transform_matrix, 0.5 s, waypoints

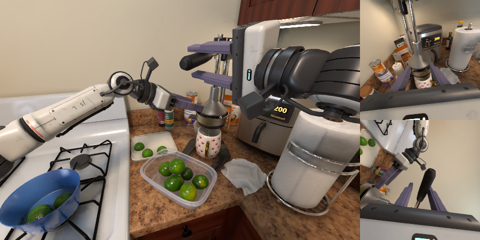R 532 -40 1335, 81 58 -2, -12 20 97, 49. L 659 -53 1173, 41 -82 -39, -89 -45 0, 64. Base. Head 0 29. Camera 158 1 1380, 88 0 -48, 0 -100 0
right matrix: -0.569 -0.120 0.814 0.532 0.789 0.200 0.581 -0.040 -0.232 0.972 -0.019 1.335; gripper: 0.049
left matrix: 0.178 -0.894 0.412 0.659 -0.347 -0.449 -0.823 -0.053 0.921 0.003 -0.390 1.173; gripper: 0.064
base: 0.000 0.000 0.000
head: -0.005 0.498

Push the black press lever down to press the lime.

right matrix: -0.581 -0.092 0.809 0.534 0.776 0.238 0.585 -0.040 -0.246 0.967 -0.066 1.304; gripper: 0.044
left matrix: 0.180 -0.893 0.412 0.661 -0.348 -0.449 -0.823 -0.054 0.920 0.005 -0.392 1.172
